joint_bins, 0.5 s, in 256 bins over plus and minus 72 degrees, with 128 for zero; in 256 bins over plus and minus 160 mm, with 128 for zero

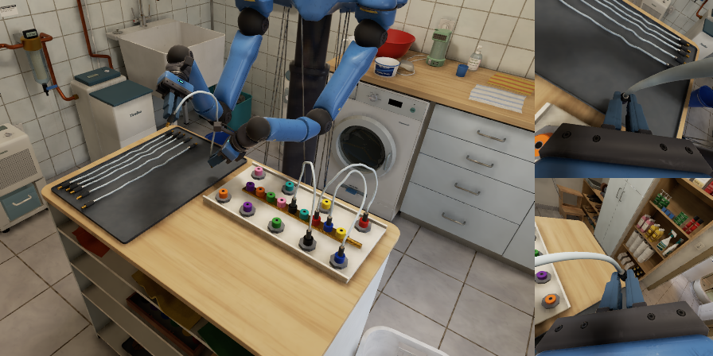R joints 22 31 121 30 -90 124, 650 -322 307, 90 19 -40, 41 -68 61, 13. L joints -34 37 75 40 -91 129, 510 -249 76, -13 -68 -72, -99 9 10, 13. Torso joints 626. Base. Camera 1554 90 820, -79 -12 -60, -18 98 5

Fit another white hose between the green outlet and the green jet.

109 124 116 125 123 142 0 141 111 164 120 123 146 0 128 128 128 128
